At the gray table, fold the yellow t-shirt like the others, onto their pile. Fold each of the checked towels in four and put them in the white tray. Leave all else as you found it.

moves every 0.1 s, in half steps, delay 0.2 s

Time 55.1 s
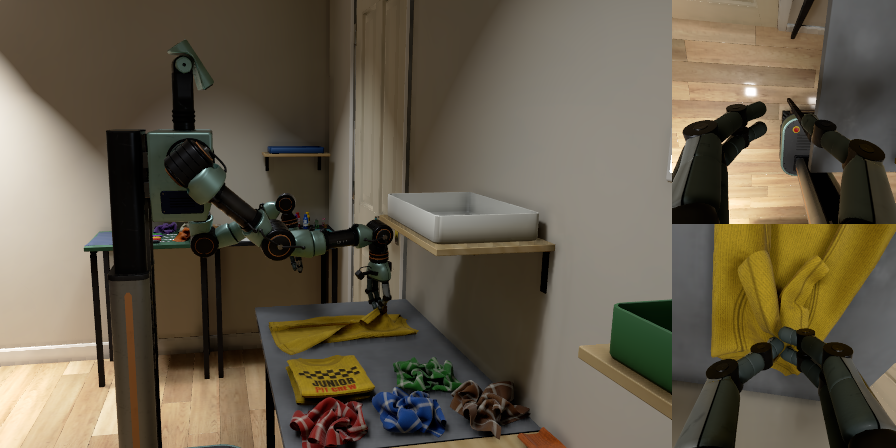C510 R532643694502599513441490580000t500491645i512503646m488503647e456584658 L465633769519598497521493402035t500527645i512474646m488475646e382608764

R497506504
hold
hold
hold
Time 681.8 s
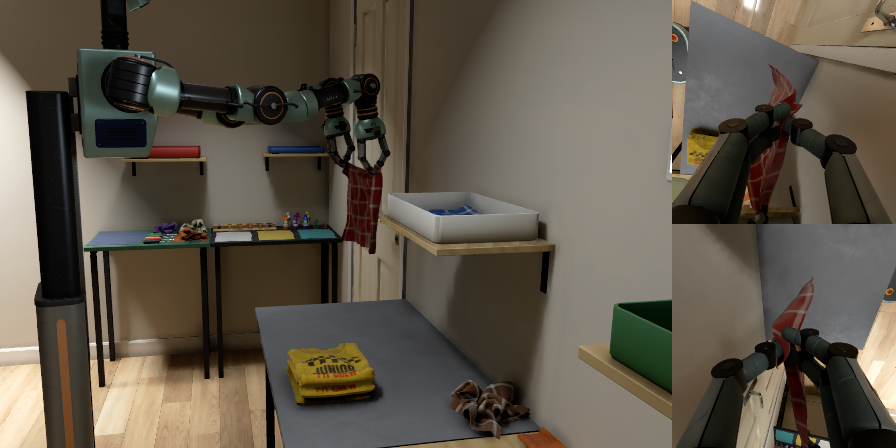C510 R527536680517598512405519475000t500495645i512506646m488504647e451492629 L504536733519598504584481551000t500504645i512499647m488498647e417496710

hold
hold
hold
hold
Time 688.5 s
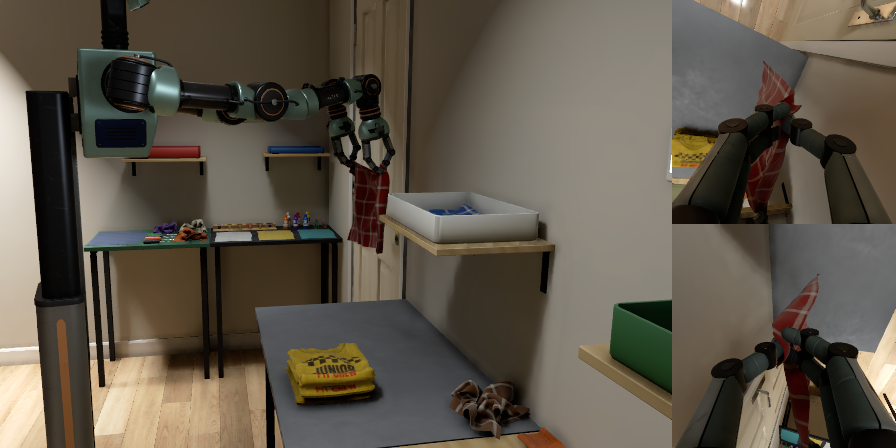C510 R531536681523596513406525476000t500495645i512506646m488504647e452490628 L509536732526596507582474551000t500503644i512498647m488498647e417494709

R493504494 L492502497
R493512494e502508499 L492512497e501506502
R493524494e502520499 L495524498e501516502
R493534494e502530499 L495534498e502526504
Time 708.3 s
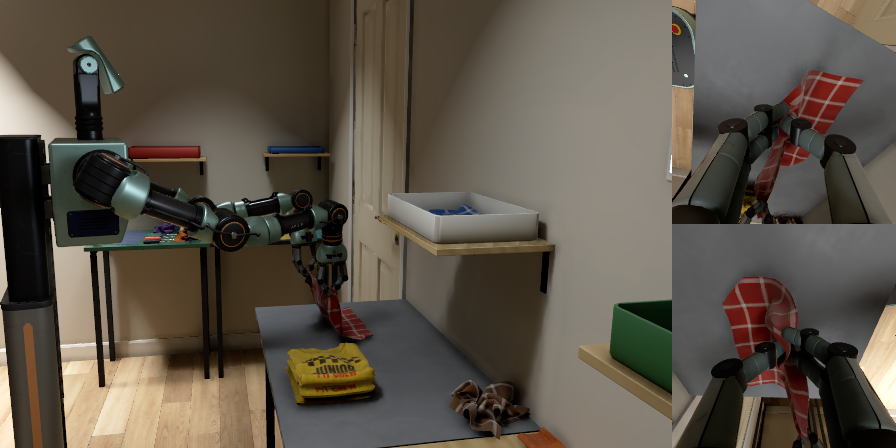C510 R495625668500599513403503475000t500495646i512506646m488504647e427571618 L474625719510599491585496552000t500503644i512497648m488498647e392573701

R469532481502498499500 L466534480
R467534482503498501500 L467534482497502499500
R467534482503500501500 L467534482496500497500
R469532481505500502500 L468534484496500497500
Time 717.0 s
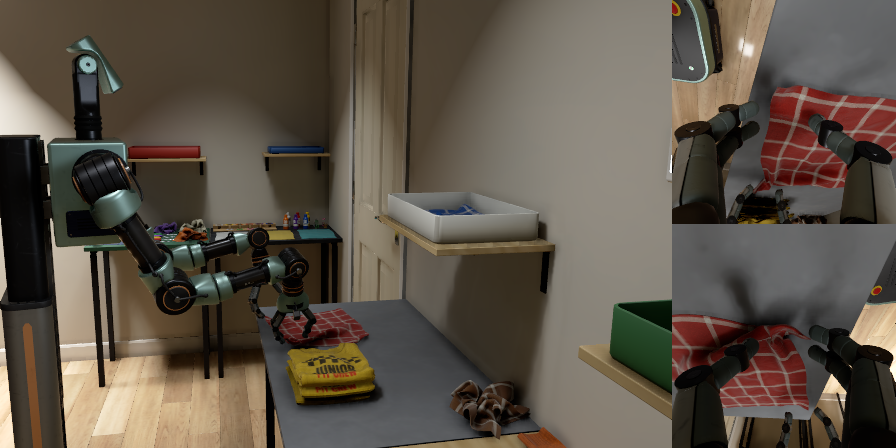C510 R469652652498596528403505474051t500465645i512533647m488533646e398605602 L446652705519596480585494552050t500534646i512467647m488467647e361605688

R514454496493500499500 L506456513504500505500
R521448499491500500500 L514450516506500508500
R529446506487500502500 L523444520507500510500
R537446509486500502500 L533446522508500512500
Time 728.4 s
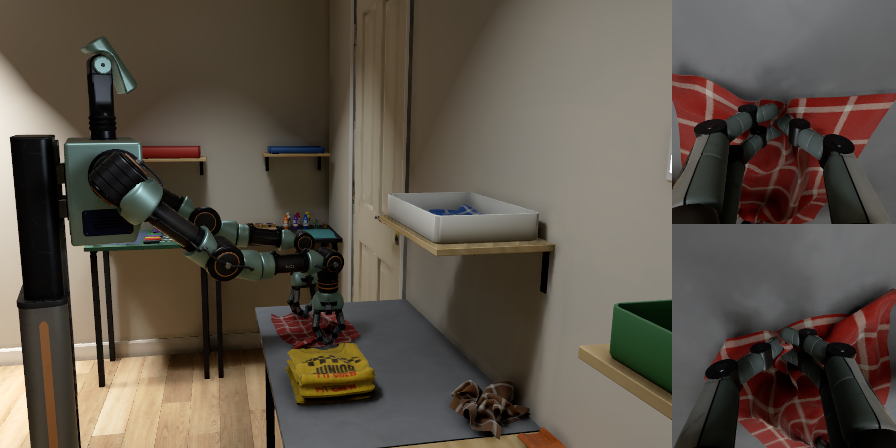C510 R493657660500600505400500490000t500492645i512504646m488504647e426588615 L474658717503600495587500550000t500501644i512487643m488493647e397580701

L496506500
R497506499
hold
hold
L496508500
hold
hold
hold
L496506500
hold
hold
L495508498
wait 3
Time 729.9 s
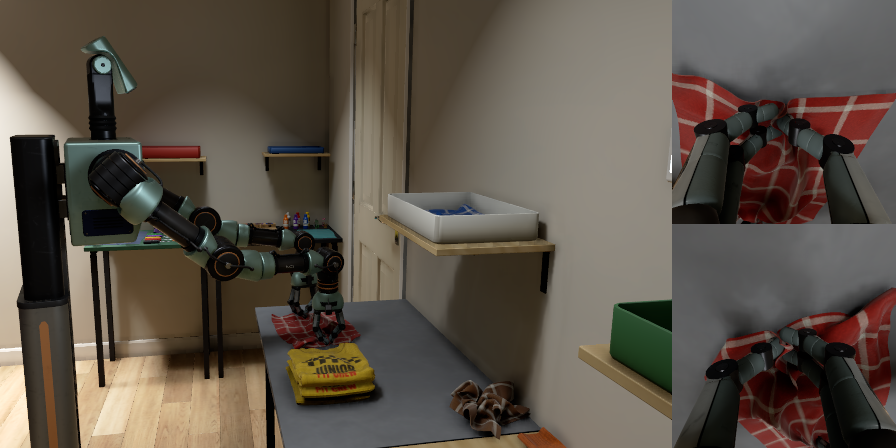C510 R493658660500600505400500490000t500492645i512504646m488504647e426588615 L474658717503600495587500550000t500501644i512487643m488493647e397580701

hold
L496506500
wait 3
R501486497 L494486501501504502500
R504464500503500501500 L495464503500508500500
R509446500503498501500 L497446504499508498500t500478487
R508442498503496501500 L495442503
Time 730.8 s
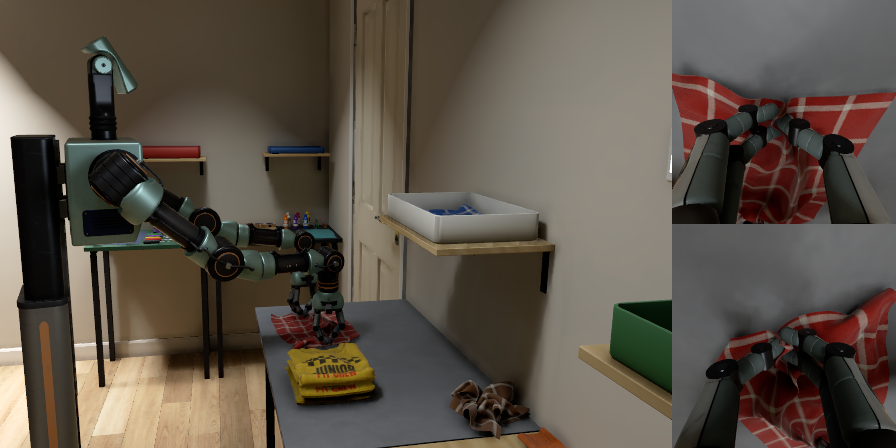C510 R493656659499600505400500490000t500492645i512504646m488504647e426588615 L473656717502600495588500548000t500501644i512487643m488493647e396580701

R509442500502494499500 L497444504t500478486m500524488
R512446501502494499500 L500446504i500508497m500525488
R513448505502492499500 L505446506497500499500t500478486
R515448504502490499500 L508448507
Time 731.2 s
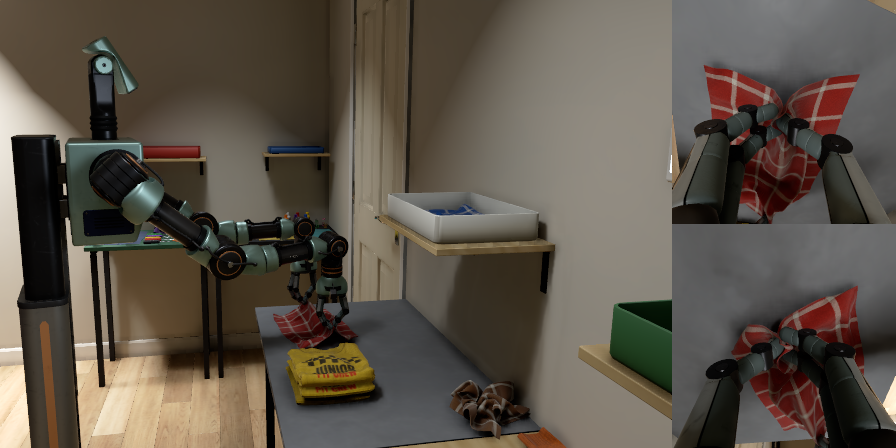C510 R496644660499600507401500487000t500492645i512504646m488504647e427587615 L473645718503600495589500546000t500501644i512486643m488492647e394583700

R515446504501488497500 L509448509499498498500
R514448502501488497500 L509446509
R515446504504490498500 L509446509500498496500
R517448503504492498500 L509448509500498496500
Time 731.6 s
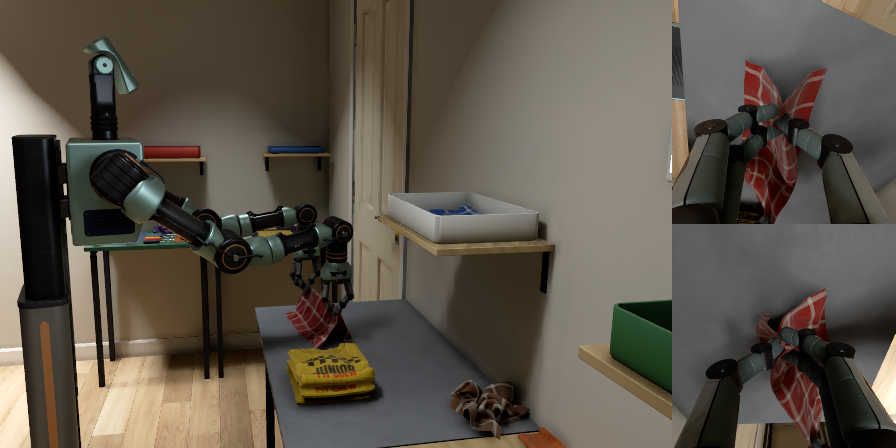C510 R499634661500600508402501480000t500492645i512504646m488504647e430583616 L476634720504600494589499546000t500501644i512486643m488493648e396581701

R518448505505492496500 L511448508499498494500
R518450505505494496500 L513448509497498495500
R519448507505494496500 L514448511499498494500
R518454505505494496500 L513454509499498494500
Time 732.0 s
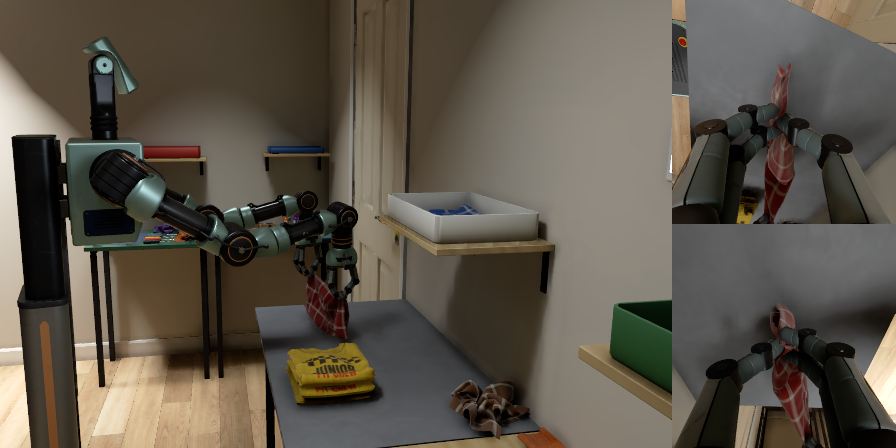C510 R503624662501599511404504474000t500492645i512504646m488504647e433579617 L478624722508599493588496548000t500501644i512486643m488493648e398578702

R511470504 L508470503
hold
hold
hold
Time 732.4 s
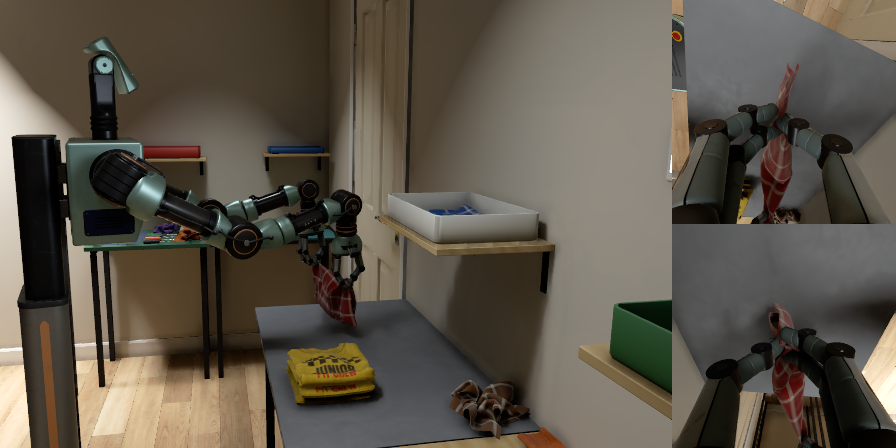C510 R507616663503599513404507471000t500492645i512504646m488504647e437574617 L481616723511599493587494549000t500501644i512486643m488493648e400574704

hold
hold
R495496498 L497500499
hold
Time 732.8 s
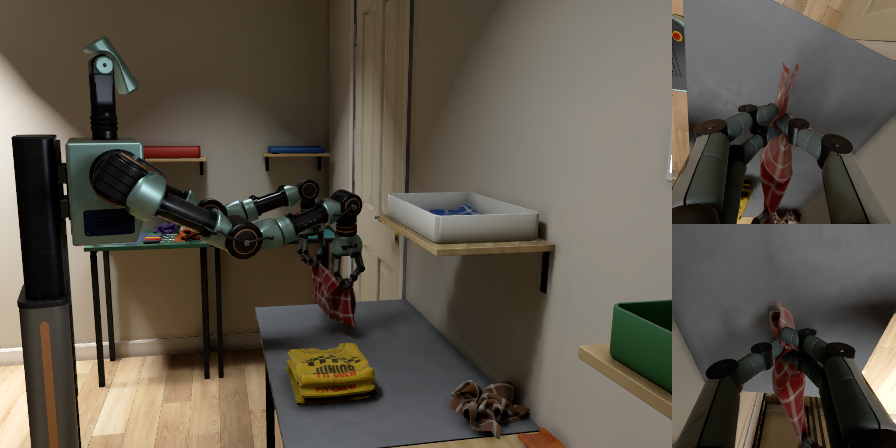C510 R507616663503599513404507471000t500492645i512504646m488504647e437574617 L481616723511599493587494549000t500501644i512486643m488493648e400574704

hold
hold
hold
hold
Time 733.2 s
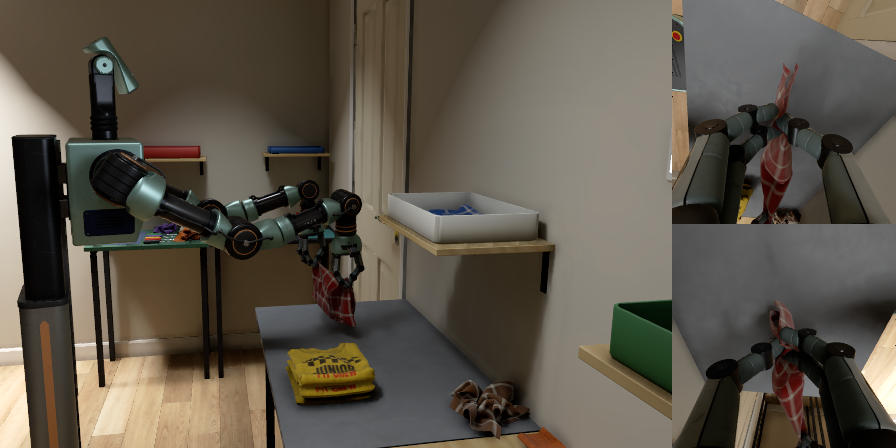C510 R507616663503599513404507471000t500492645i512504646m488504647e436574617 L481616723511599493587494549000t500501644i512486643m488493648e400574704

hold
hold
hold
hold
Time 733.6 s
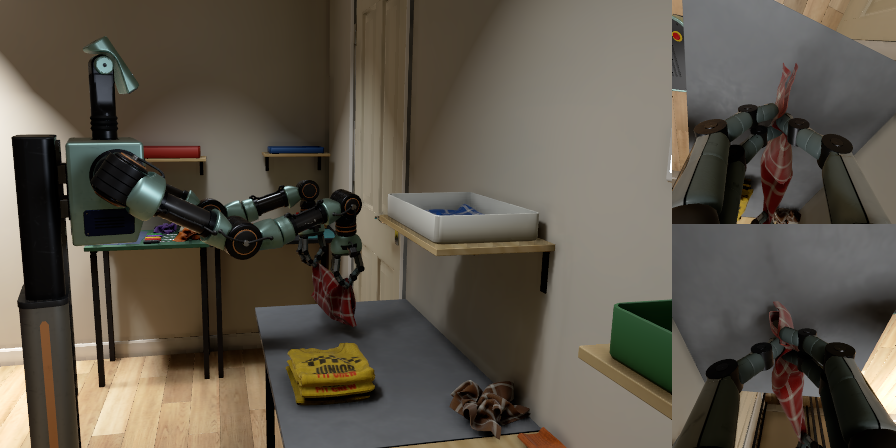C510 R507616663503599513404507471000t500492645i512504646m488504647e436574617 L481616723511599493587494549000t500501644i512486643m488493648e400574704

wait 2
R486498493 L478498495502498499500
R473500489501500497500 L459498488504494498500
R464502484 L449500482501494497500
R462500485 L450498484501494497500
R464502484 L450502484
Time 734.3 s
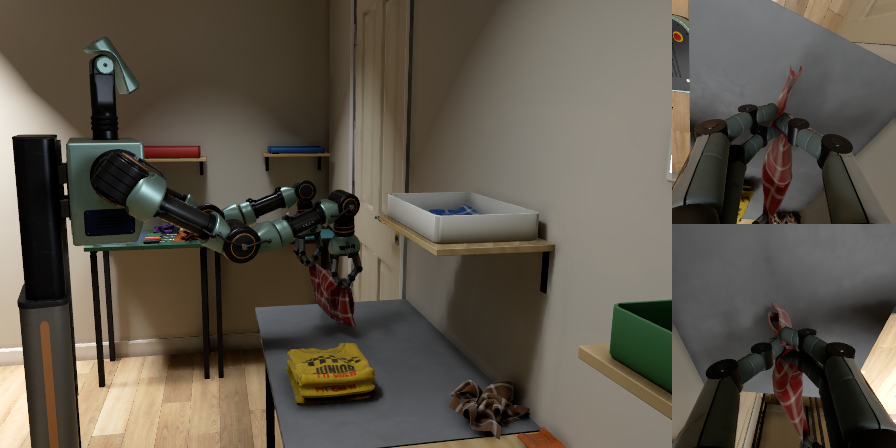C510 R504616662504599514404507471000t500492645i512504646m488504647e434578617 L478617722512599494586493550000t500501644i512486643m488493648e397579702

R464506484502500499500 L453504485499496498500
R461508483504500498500 L457506483498498496500
R456512481504500498500 L456510481498500496500
R458516482504500500500 L458516482498500496500
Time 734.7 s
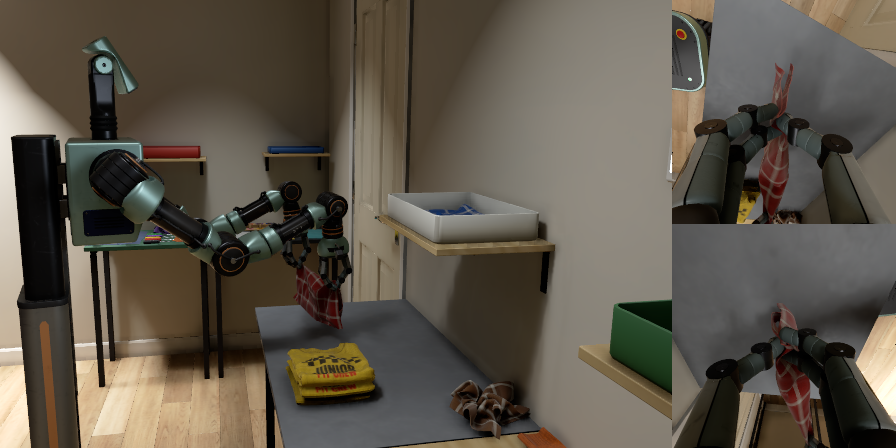C510 R497617659505599514405509471000t500492645i512504646m488504647e428586616 L468617719514599495584491553000t500501644i512486643m488493648e390589698

R463522482504500500500 L462524485498500496500
R474532488501500502500 L475534490498500501500
R487542495495500503500 L488542493499502507500
R501544502491500504500 L502542499502502510500
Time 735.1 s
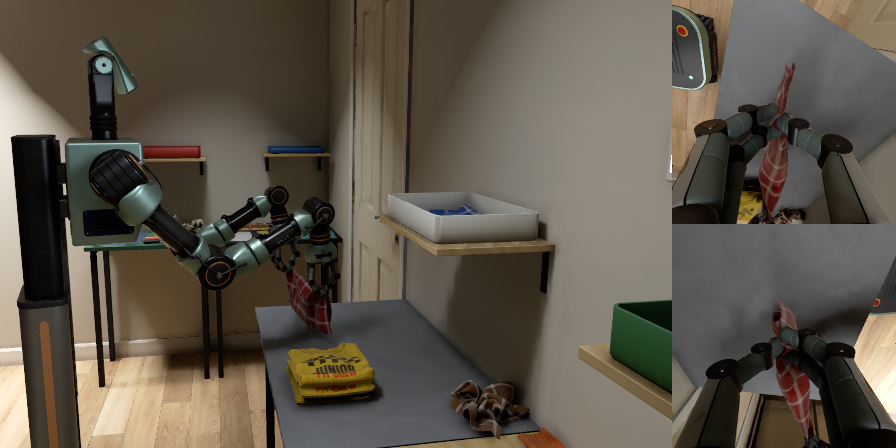C510 R489621656505598518405510472000t500492645i512504646m488504647e420594614 L460621716517598494584489554000t500501644i512486643m488493648e382597693

R512542506489500505500 L511542504502500510500
R522532509492500502500 L522534509503500507500
R530528512496500500500 L531528514504500505500
R533526513496500497500 L534524515
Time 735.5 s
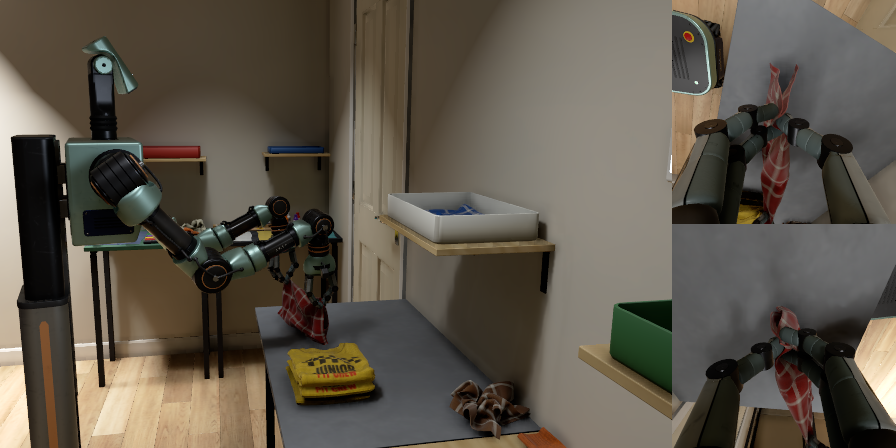C510 R489630656502599513404506471000t500492645i512504646m488504647e419594614 L459630716511599494585494553000t500501644i512486643m488493648e382597693

R531526514498500496500 L531524514504500498500
R531524514500500496500 L531526514505500496500
R531524514499500494500 L531526514505498496500
R531524514501500493500 L533524513505498496500
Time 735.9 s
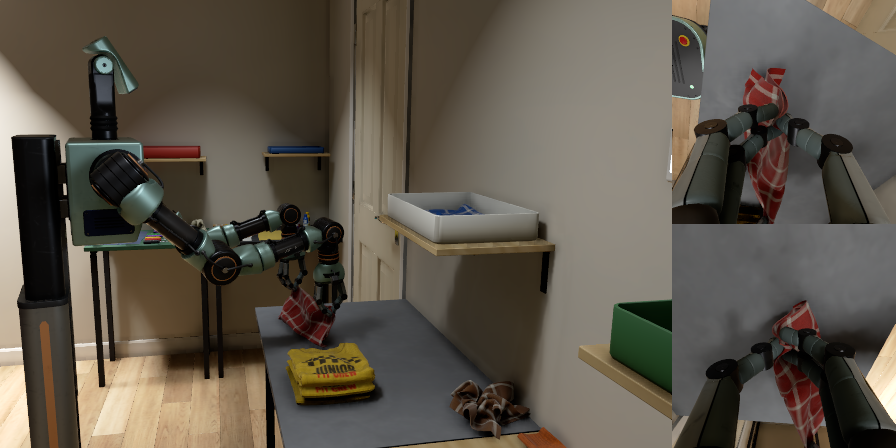C510 R495636659503600509404506471000t500492645i512504646m488504647e424589615 L466636719509600496585494553000t500501644i512486643m488493648e386593696

R532526516502500490500 L533526513506500495500
R533528513504502489500 L531528514506500490500
R530526512503502488500 L531526514507500488500
R530526512504500485500 L531526514507500486500
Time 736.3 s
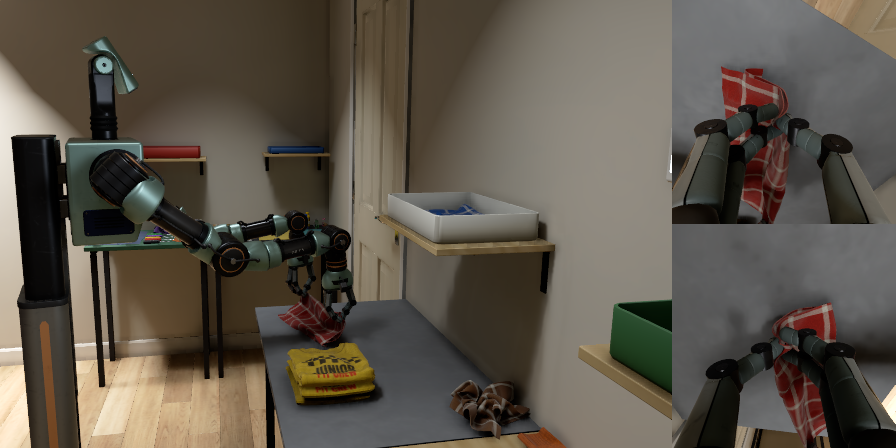C510 R503642662507599510405510471000t500492645i512504646m488504647e429584616 L473642722512599500584490553000t500501644i512486643m488493648e390589698

R531526514506500484500 L531524514508500485500
R531526514507500481500 L531526514510500484500
R530524512508500479500 L530526512511500481500
R528524513508500479500 L530524512512498479500
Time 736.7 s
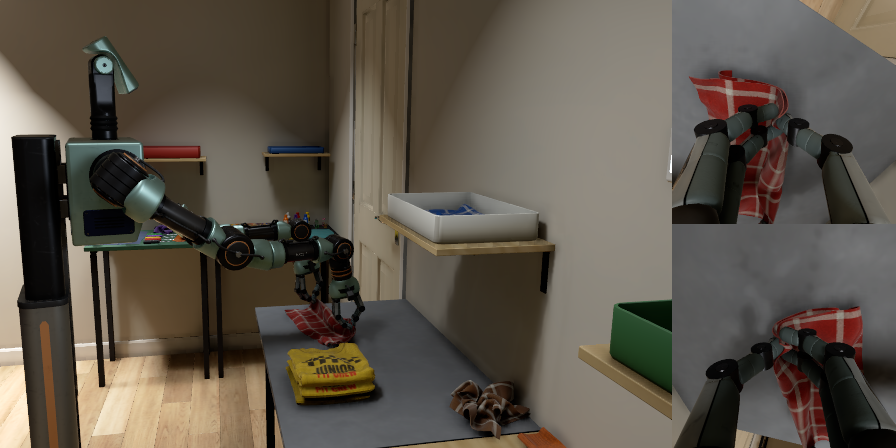C510 R510648665517598512406520472000t500492645i512504646m488504647e432580617 L481648725521598505583480552000t500501644i512486643m488493648e392586700

R525520510508502479500 L525520510513498481500
R514510507506502484500 L516512506507500488500
R503504501 L505504502504500494500
Lm500525487
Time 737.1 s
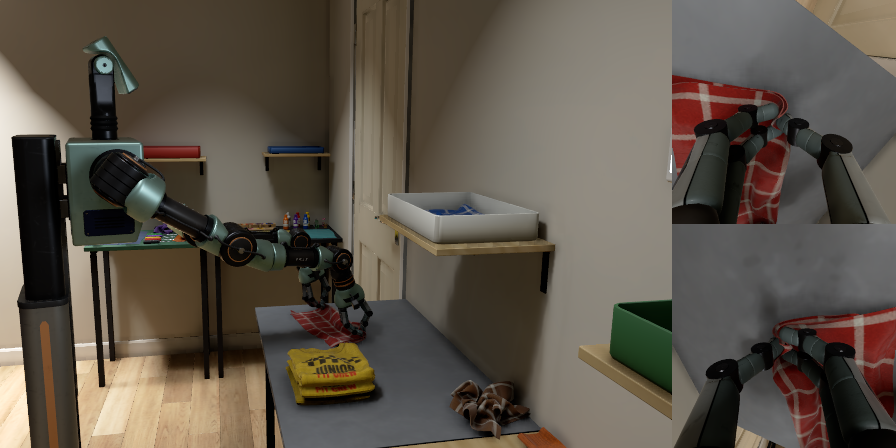C510 R517653668531594517410535474000t500492645i512504646m488504647e433579617 L488653728533593513579465551000t500501644i512486643m488493648e392586699

hold
hold
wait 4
R496496495500498500500t500519489i500486493m500483491 L496498497t500482489i500506498m500521490
Rt500502496i500503498m500501497 L496498497498500501500t500502497i500496501m500503496
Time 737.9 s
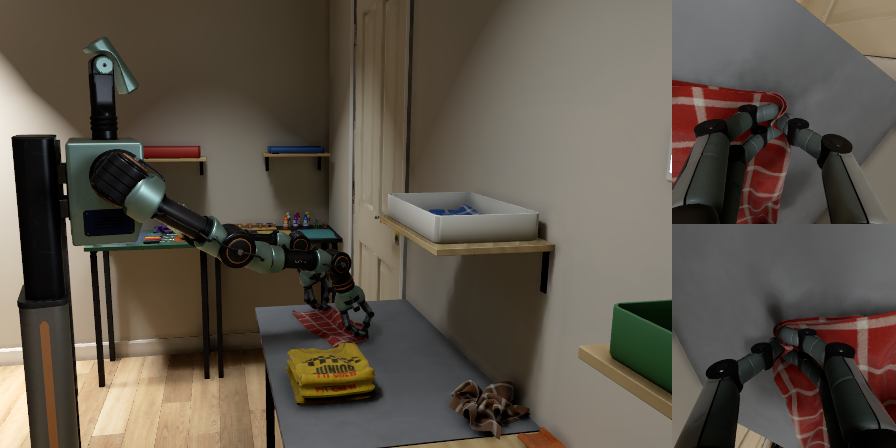C510 R518654668534592518411538475000t500492645i512504646m488504647e433580617 L489654728536592515578462550000t500501644i512486643m488493648e392587699

Rt500482501i500520501m500522500 L496496497t500524501i500485503m500482499
R497494499t500475501i500526501m500528500 Lt500529502i500481503m500479499
R497492499t500475502i500525502m500526501 L498494501t500529502i500484502m500476500
R498490501t500487501m500514500 L500492500i500492501
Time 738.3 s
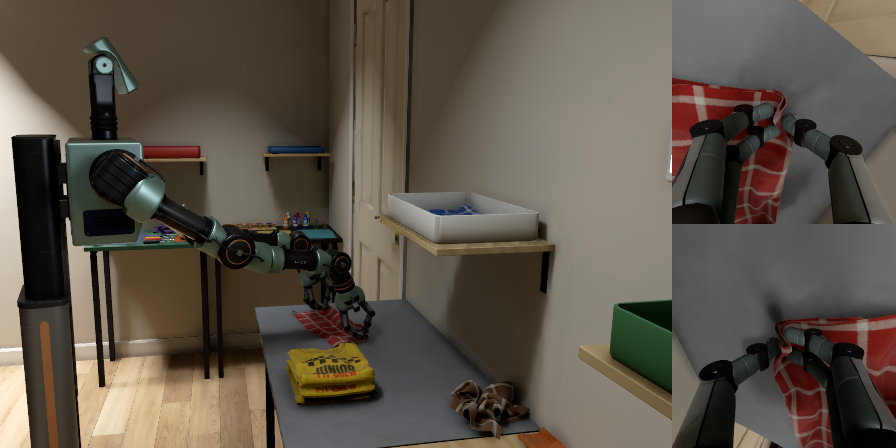C510 R518654668534592518411538474013t500484644i512514646m488514646e432580617 L489654728535593514578463550014t500513644i512478645m488486647e392586699

R500492500i500507500 L500490500t500507500
R502490499 L502490499m500497500
R501488497 L503488501
R499486498 L503486501
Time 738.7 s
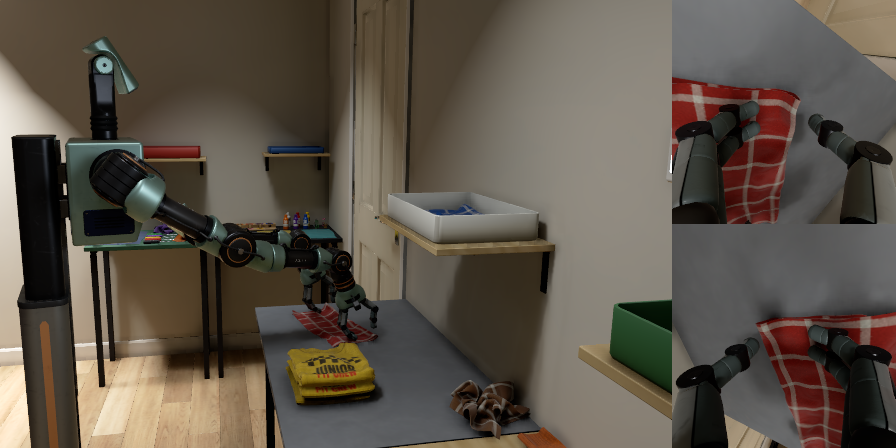C510 R519653669534592518411538474050t500465646i512533647m488533647e433579617 L489653728535593514578463550050t500534646i512467647m488467647e392586699

R498482501499500503500t500501500 L500482500
R498476501498500505500 L498478501499500503500
R497470499498500505500 L497474499496500506500
R494466496497500508500 L496466500495500509500
